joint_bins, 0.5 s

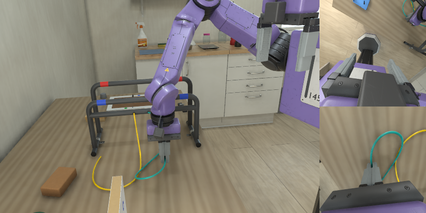R joints 134 31 19 108 112 52 -46, 479 -252 56, 0 0 -100, 94 -34 0, 4. L joints 132 14 95 102 95 117 -127, 291 -44 370, 0 0 -100, 0 -100 0, 94. Torso joints 719. Base. Camera 721 328 487, -34 -86 -38, -92 39 -4

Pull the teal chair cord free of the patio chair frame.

127 128 128 128 127 128 126 118 128 128 128 128 128 128 128 255 128 128 128 128
